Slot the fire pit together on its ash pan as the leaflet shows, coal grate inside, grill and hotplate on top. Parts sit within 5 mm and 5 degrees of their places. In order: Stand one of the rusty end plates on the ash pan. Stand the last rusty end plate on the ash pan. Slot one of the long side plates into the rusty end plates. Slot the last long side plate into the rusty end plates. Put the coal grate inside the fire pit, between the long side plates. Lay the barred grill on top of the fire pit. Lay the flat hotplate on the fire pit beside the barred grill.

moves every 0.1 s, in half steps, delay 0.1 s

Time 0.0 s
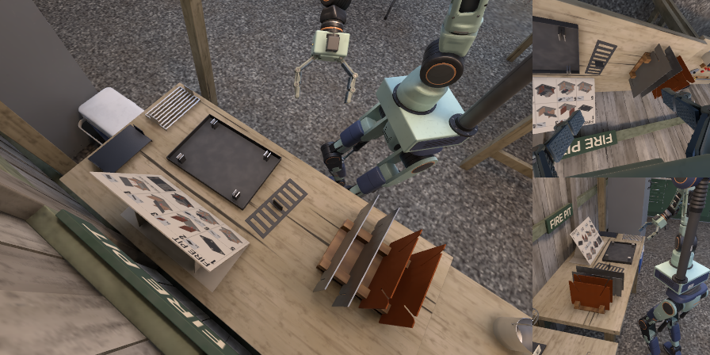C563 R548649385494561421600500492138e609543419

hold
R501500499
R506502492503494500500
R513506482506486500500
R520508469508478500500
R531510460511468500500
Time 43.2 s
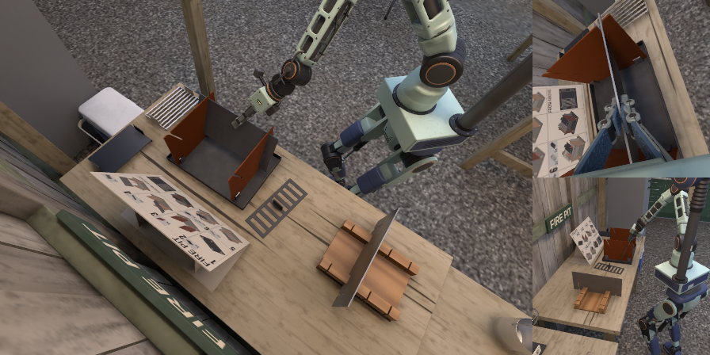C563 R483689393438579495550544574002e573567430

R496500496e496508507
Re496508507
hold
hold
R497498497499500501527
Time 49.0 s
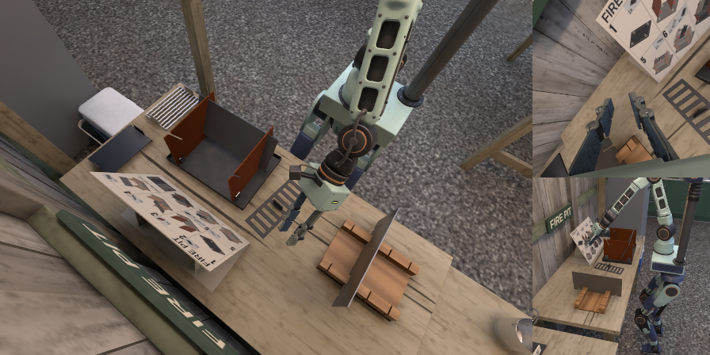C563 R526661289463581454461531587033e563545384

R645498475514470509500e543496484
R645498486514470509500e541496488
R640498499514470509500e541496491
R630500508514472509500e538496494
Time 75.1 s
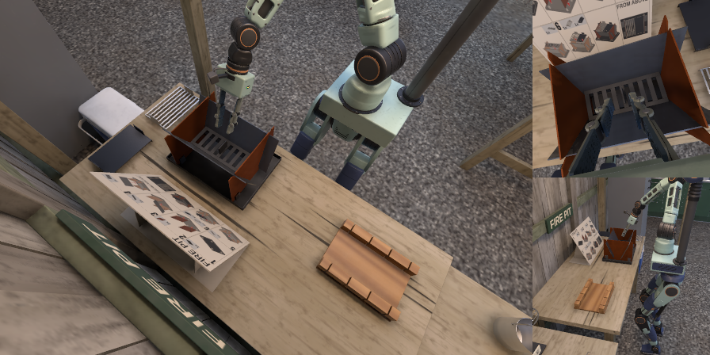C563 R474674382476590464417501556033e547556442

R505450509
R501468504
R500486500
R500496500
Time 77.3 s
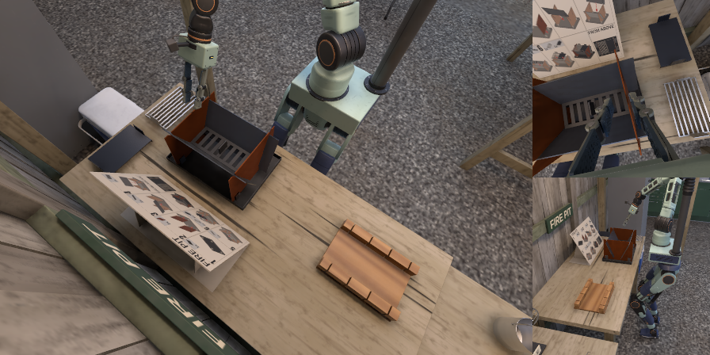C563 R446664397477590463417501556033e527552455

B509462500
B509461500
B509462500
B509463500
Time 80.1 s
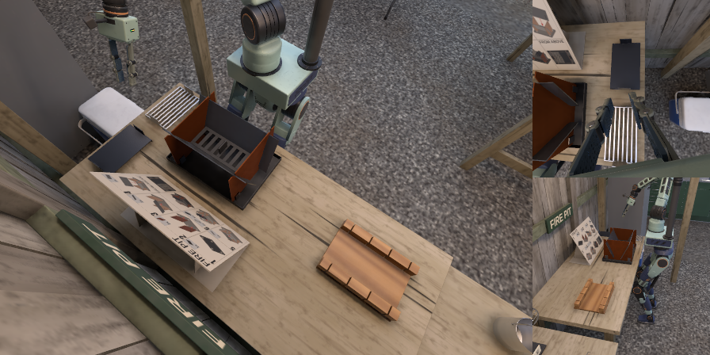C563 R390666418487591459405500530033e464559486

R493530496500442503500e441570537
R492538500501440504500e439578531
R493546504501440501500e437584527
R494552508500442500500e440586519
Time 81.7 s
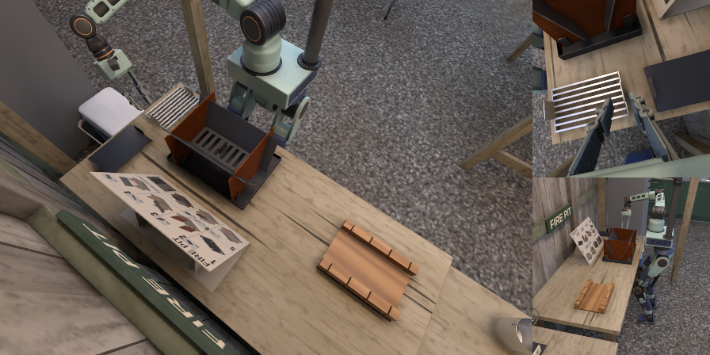C563 R389700424537589472441499419033e429614495

R503506497501500499500
R506514494
R510528487
R516538485
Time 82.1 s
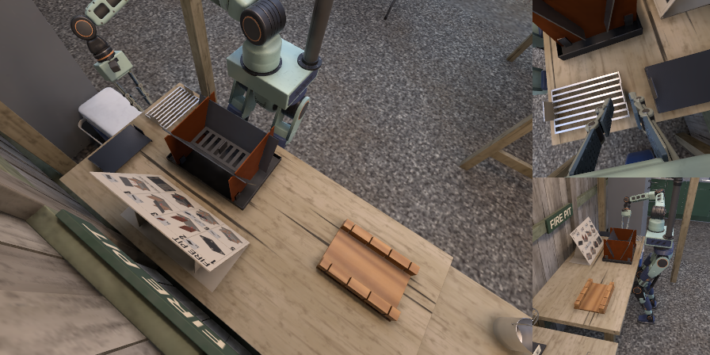C563 R390702423537589473441500419033e429615495

R517544483
R519546485
R517540486
R513530490
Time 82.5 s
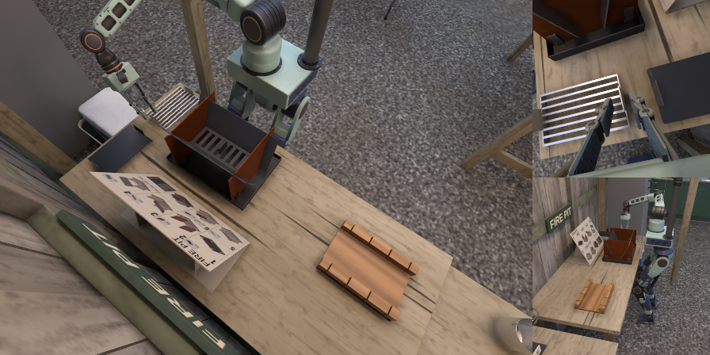C563 R394711419537589473441500419033e428618494

R507518493
R504508499
R503502500
hold
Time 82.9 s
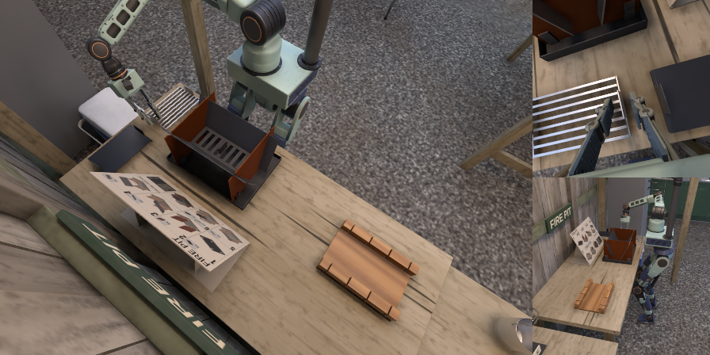C563 R396716418537589473441500419033e427620494

hold
R499500501500500500467
hold
hold
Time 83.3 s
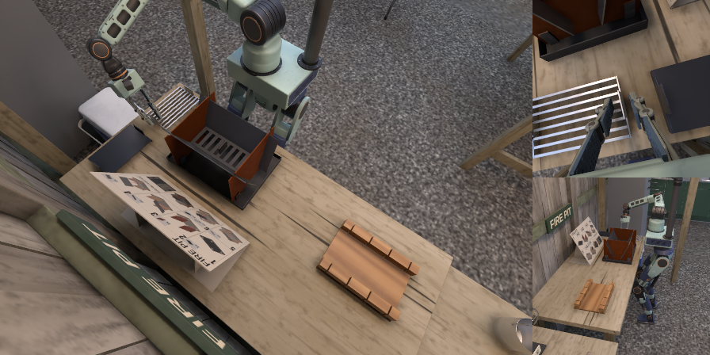C563 R396716418537589473441500419032e427620494

hold
hold
hold
hold
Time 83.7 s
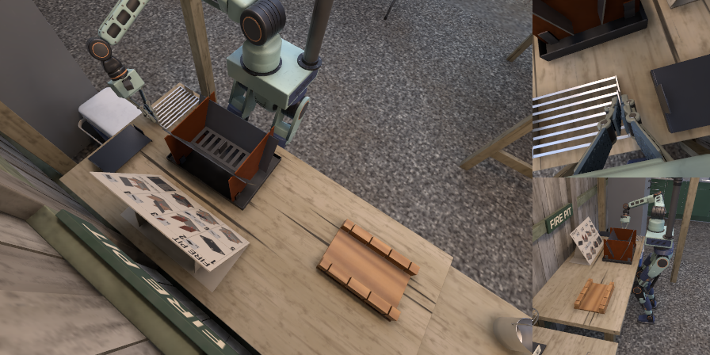C563 R396716418537589473441500419002e427620494

hold
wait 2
R500496500501500499500
R500488500
R500470497503500497500e499490496
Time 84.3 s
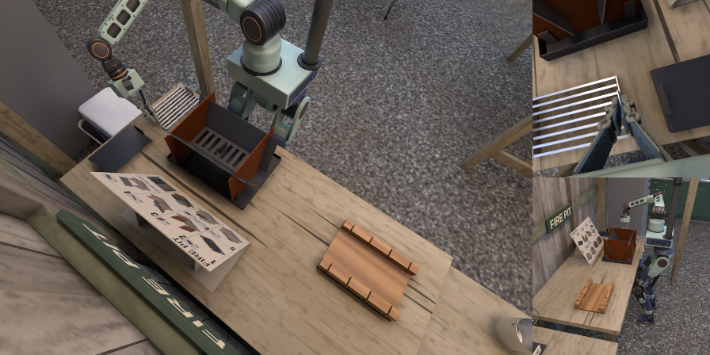C563 R396715418537589473441500419002e427620494

R500452500504500496500
R499430501506500494500
R499414501
R499402499e506448492
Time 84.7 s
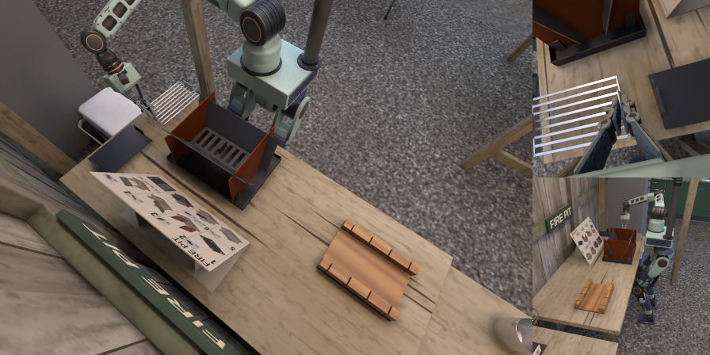C563 R396706418538589474441502419002e428615494

R501398499503498497500e510452496
R504398499e511452495
R509404495e513452493
R519416482e510456490
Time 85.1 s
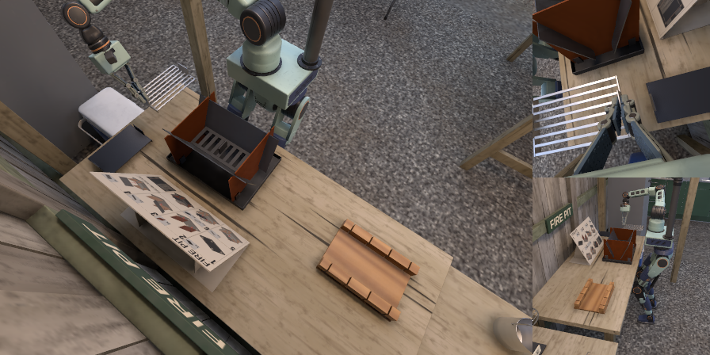C563 R396684418539589475442503419002e431604494

R530428471
R545444457
R555456447
R561468439
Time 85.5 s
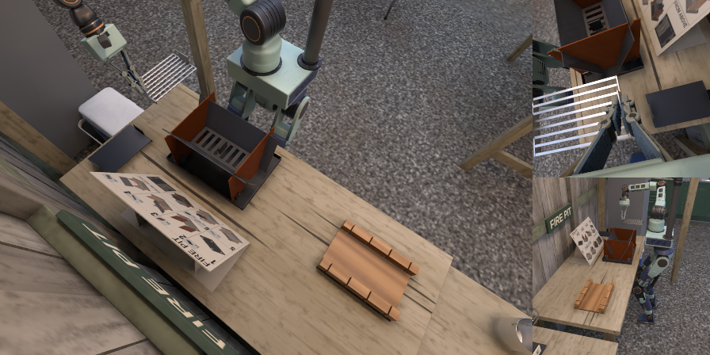C563 R403669412539589475442503419002e434594492

R565474435503498497500e496478476
R566482436
R566486436
R568490435
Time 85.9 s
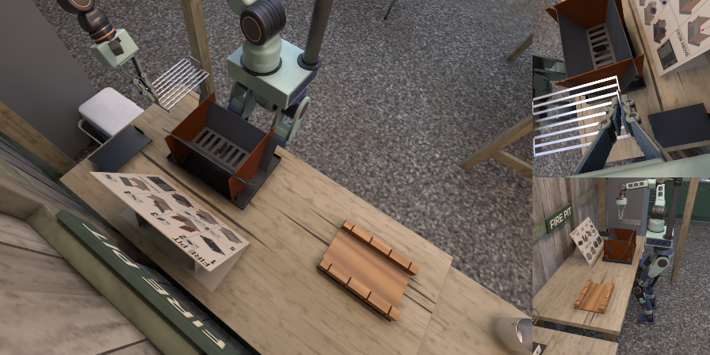C563 R417663398539589476442504418002e435588488

R568494435501498499500
R566496436
R566496436
R565494435502498496500e483492450
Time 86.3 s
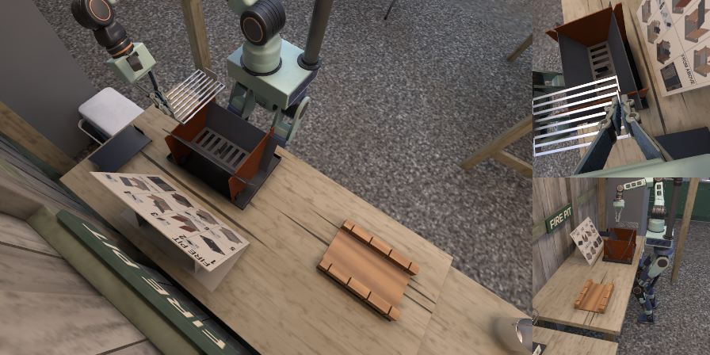C563 R432662384539589477443503418002e434583481

R566494433e481492446
R565496435501498499500e486486442
R568496435
R566496436
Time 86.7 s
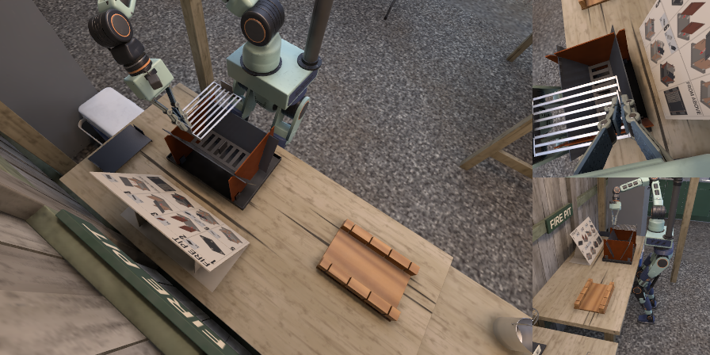C563 R447662369540589477444504417002e431579469

R565496438
R561498442
R556500446
R545502457501498499500
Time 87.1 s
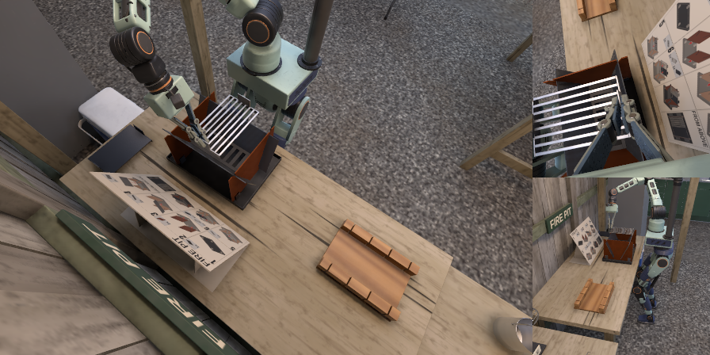C563 R462662355540589477444504417002e430575455

R532504470
R516506482
R509504492
hold
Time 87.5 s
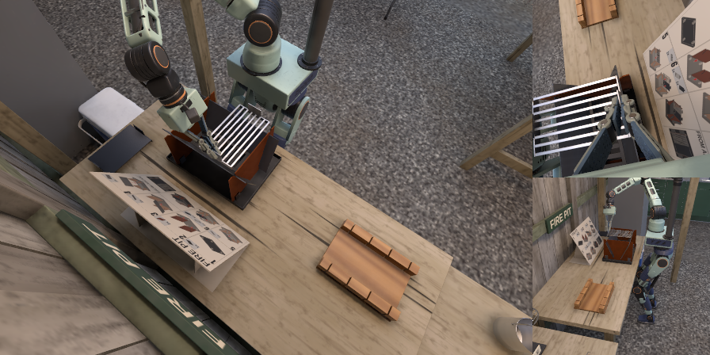C563 R469663348540589477445503417002e431574446

R500498500503500497500
R499498501504500496500
hold
hold
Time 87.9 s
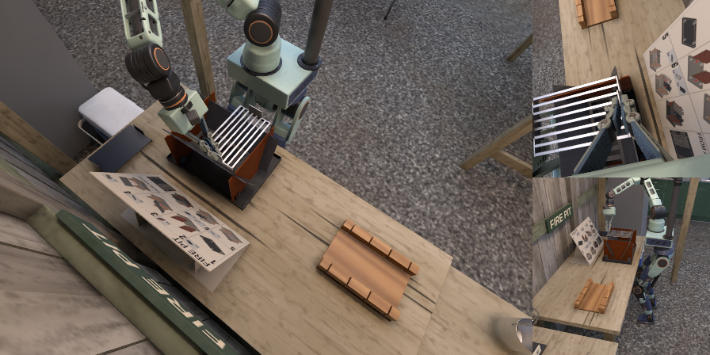C563 R470664348540589478445504417002e430575446

R499502501
R497506500501500499500
R497512500
R496518501500498500500
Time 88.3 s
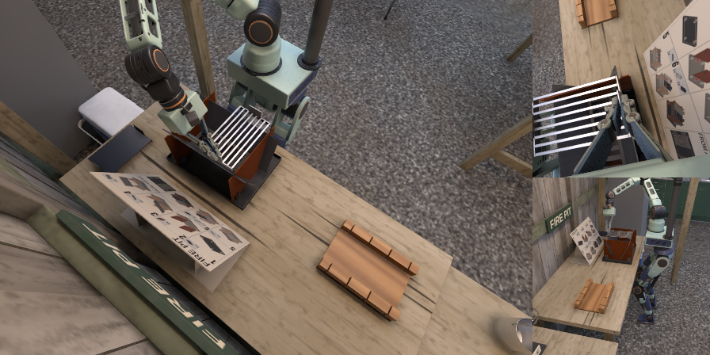C563 R469665347540589478445504417002e430575445

R496524501
R499526501
R501524499
R503522500
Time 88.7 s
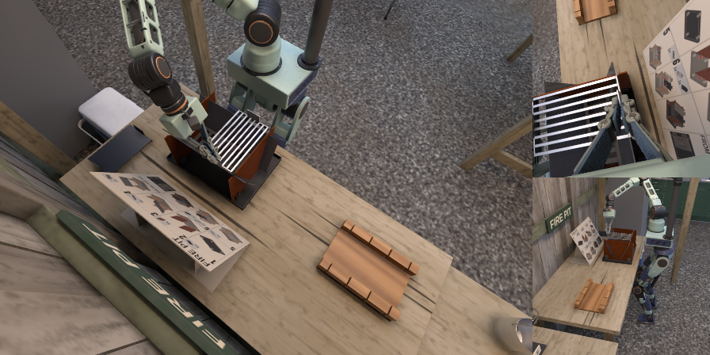C563 R469670347540589477445503416002e428577444

R503518500
R503514500
R500510500
R500504500e494508500
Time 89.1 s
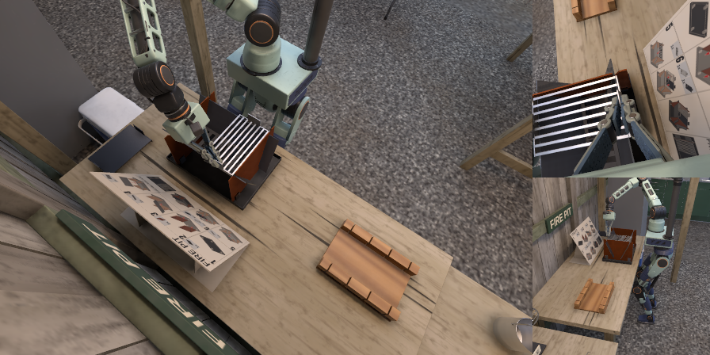C563 R469675347540589477445503416002e428578442

Re494508503
hold
hold
R501502501500500500527
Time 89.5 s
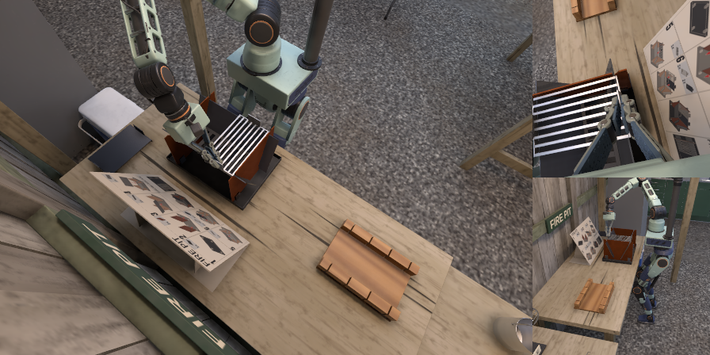C563 R469675347540589477445503416002e427579442

R501498501
R501498501
hold
hold
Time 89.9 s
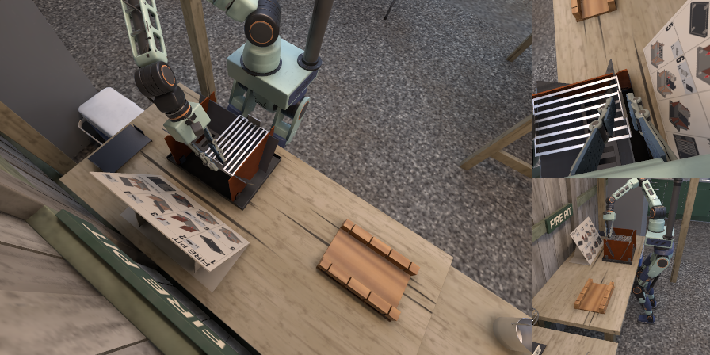C563 R469675347540589477445503416031e427578443

hold
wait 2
R499492501
R497482503
R493468504
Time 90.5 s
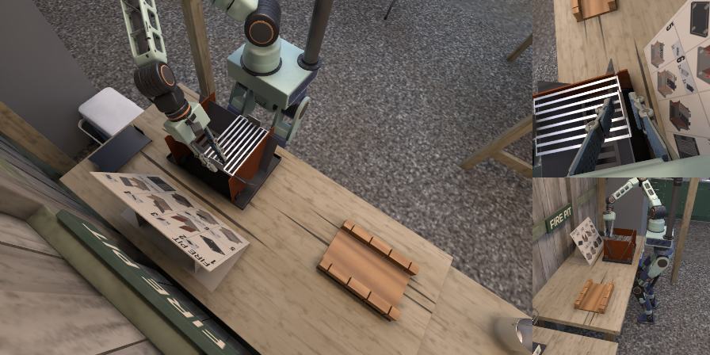C563 R469674347540589477445503416033e427578443

R489456505
R483444505
R477442508
R462456509503498503500e502498520
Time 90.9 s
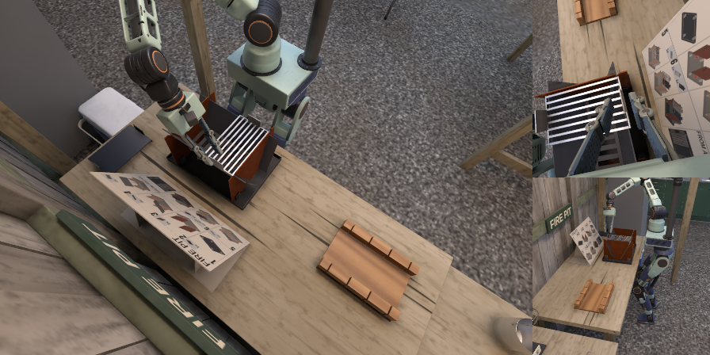C563 R467665348540589477445503416033e430575447

R445476509504500504500
R426498510506500506500
R415514512505500509500
R406524512505500511500
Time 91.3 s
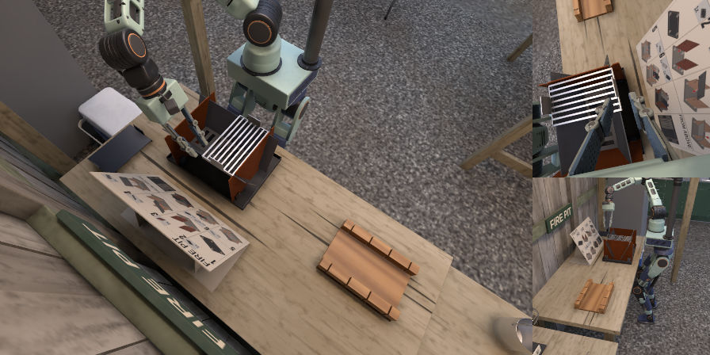C563 R455658351537591479445503416033e430575450

R401528512507502513500
R401530512507502513500
R401530512505500511500
R402530514507500510500e483526486
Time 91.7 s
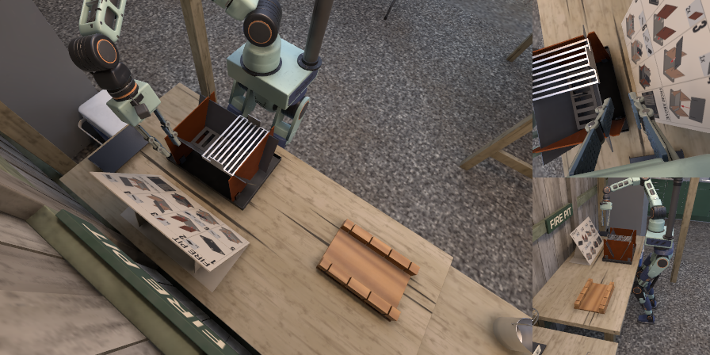C563 R434664353529594483444502417033e428578449

R405532511508502511500e482528484
R409532509507502513500
R413534511505500511500
R412536512505502511500
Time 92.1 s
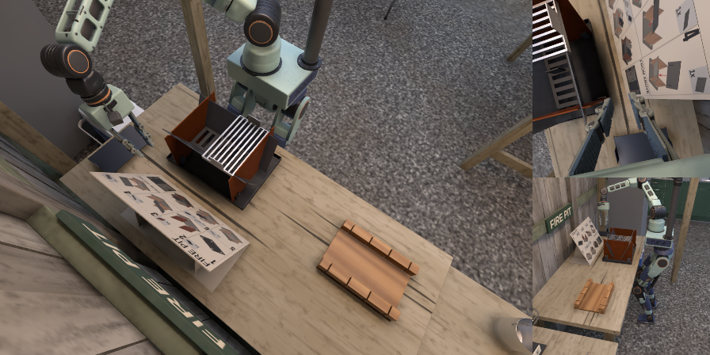C563 R413671356522597488444503417033e424585445

R413536511505502511500
R415536510505500511500
R416536508505500511500
R416538511505502511500e485536476
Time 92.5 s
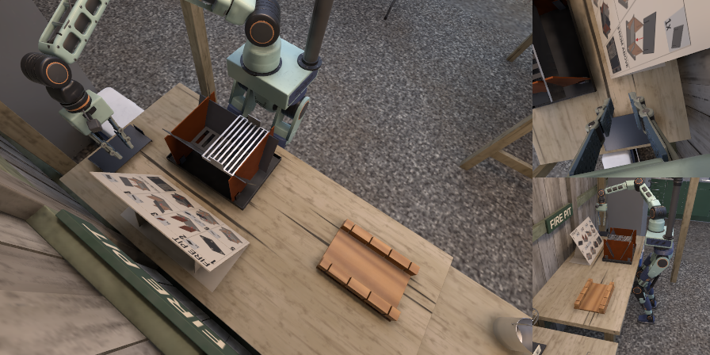C563 R393679358515598492443502418033e421591440

R416538511505502511500e486540477
R413536511505500511500
R415536510505500511500
R421538510505502511500
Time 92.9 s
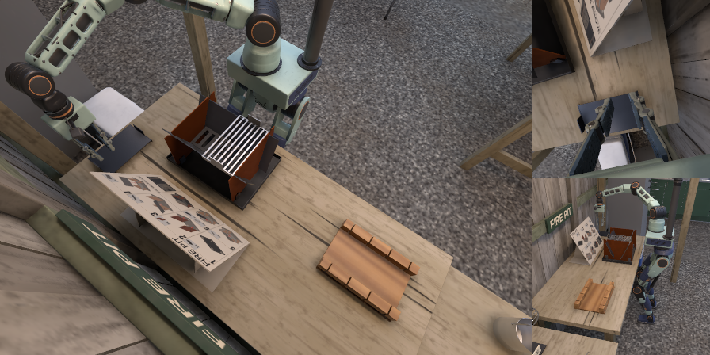C563 R374687361508600496443501418033e417600434

R426540507504502510500
R440538504503500509500
R457534505504500507500
R474526502
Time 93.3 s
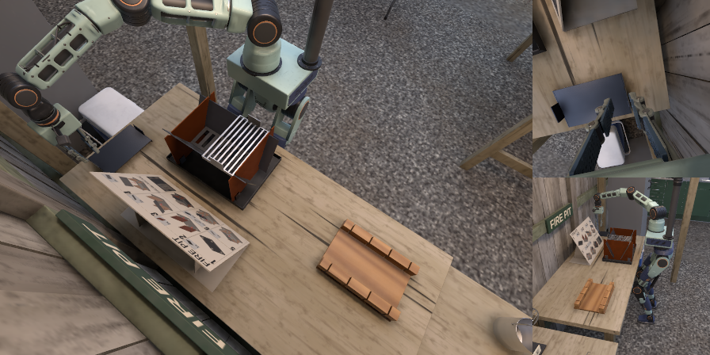C563 R359696362503600499442501419033e416610425

R489518500500500503500
R497508500
hold
hold
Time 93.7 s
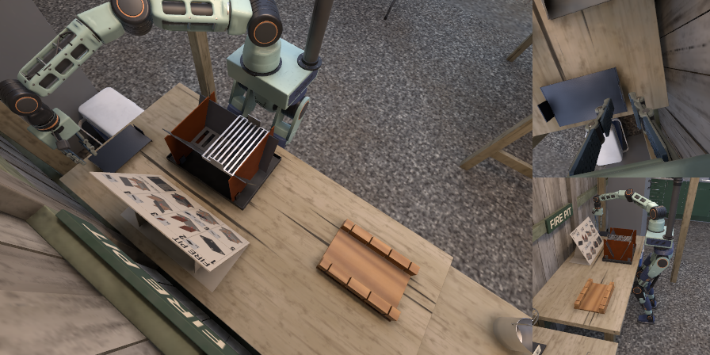C563 R355701363501600500442501419033e416613423

hold
R500508500500500500486
R500518500
R501532501
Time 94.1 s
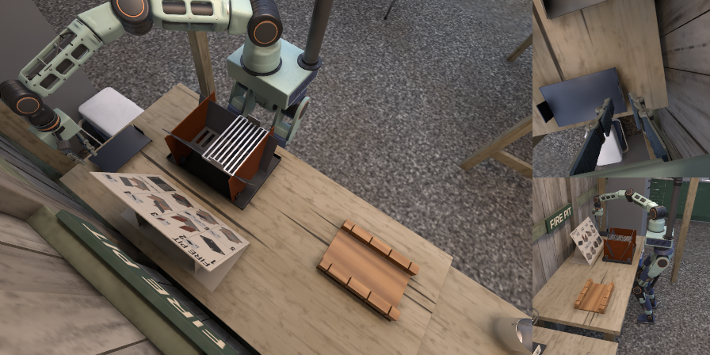C563 R355702363500600500442500419028e416613423

R501544501
R501552501499502501500e493530504
R500554500
R500544500
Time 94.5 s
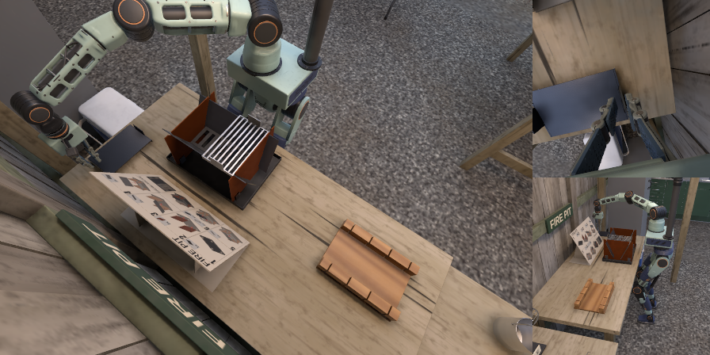C563 R355711363500600500441500419019e415618423

R500534500
R500522500
R500510500
hold
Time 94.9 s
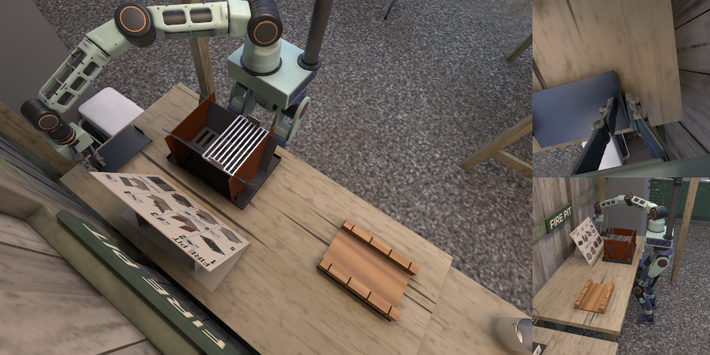C563 R355718363500600500441500419019e415623422

hold
R499504499500500500481
hold
hold
hold
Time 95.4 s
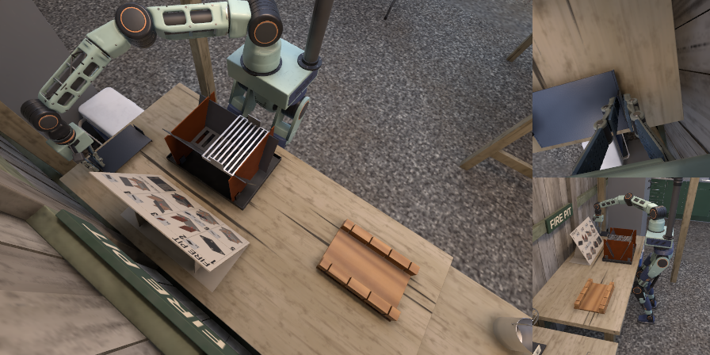C563 R355718363500600500441500419007e415623422

R500500500
hold
hold
hold
R501494501497500503500
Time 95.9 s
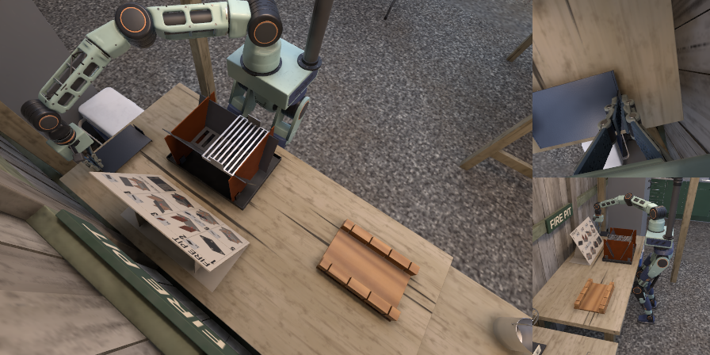C563 R355718363500600500441500419002e415623422

R501486504494500506500
R504472507490500510500
R505458511484500512500
R510446516478500515500
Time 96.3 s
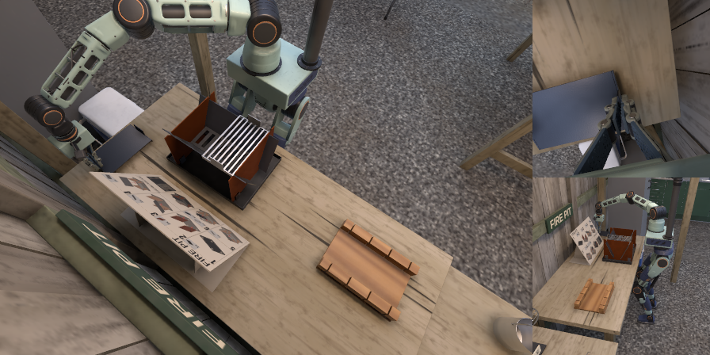C563 R356716364496600495441494419002e414618429

R514436520477498517500e511428598
R515428522477498517500e519430592
R515422519478500515500e525434581
R514414514486500511500e528440559
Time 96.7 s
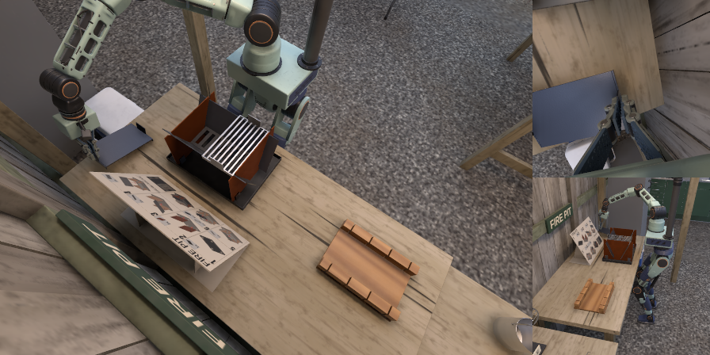C563 R358703367483596477444471423002e416602449

R514402512494500506500
R521400505500498500500
R530404502
R538410499503500497500e529452511
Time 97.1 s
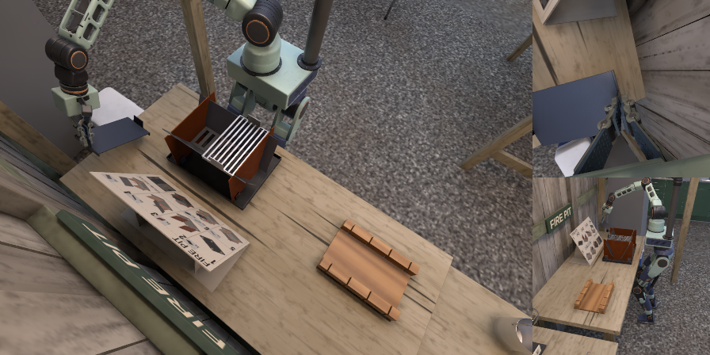C563 R362684370476592468446460426002e423588461

R550412500
R557416501
R561418500504498499500
R565422501
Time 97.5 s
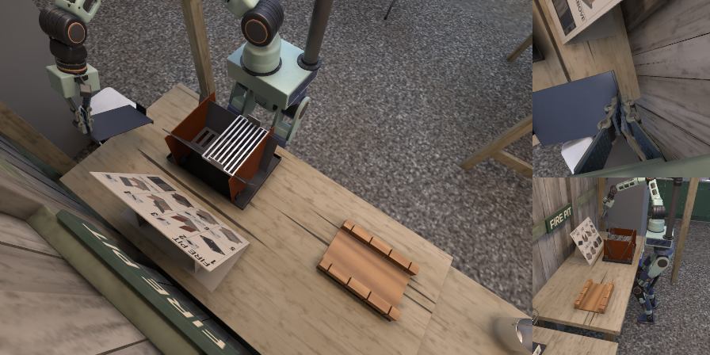C563 R374664370476591468446460426002e435573465

R568428501e541458511
R572436500503498497500e541462511
R575444500
R581454500
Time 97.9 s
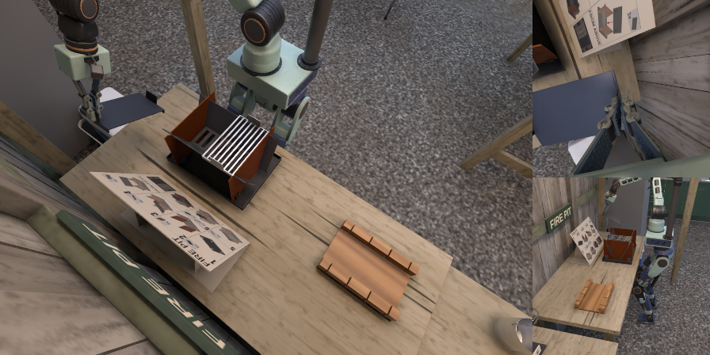C563 R387651370476592468447460425002e443565468

R588464502504498496500
R590476502
R595482501
R595486501e541478505
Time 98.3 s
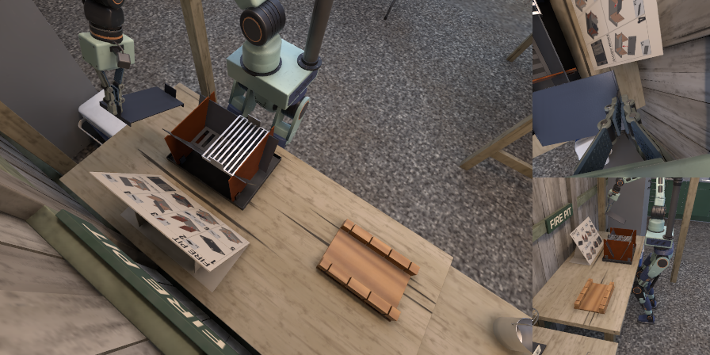C563 R406645370476592468448460425002e456556471

R595490501504498496500
R595492501
R595492501503498497500
R592494500
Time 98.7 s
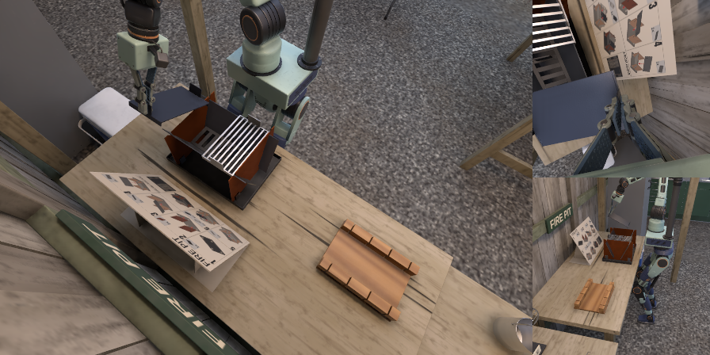C563 R427644371476592468448460424002e466551473

R582498502504498496500
R565500501
R547500500
R527500499503498497500
